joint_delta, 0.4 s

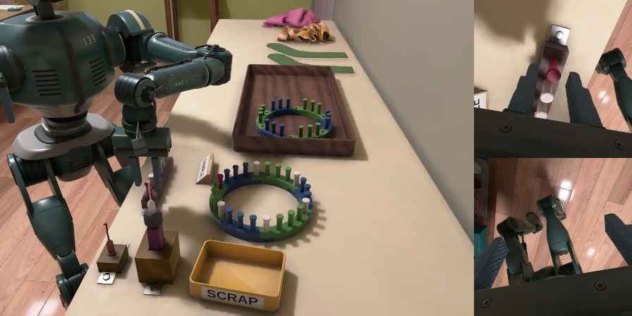R joints 120 66 -81 127 -57 110 -96, 294 -252 227, 0 0 -100, -28 -96 0, 110. L joints 88 13 -82 86 88 -97 29, 464 2 66, -1 0 -100, -69 -73 1, 32. Torso joints 330. Base. Camera 1136 -317 554, -65 56 -52, 65 76 0

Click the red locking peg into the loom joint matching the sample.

L480498489496481518496500 B500500500
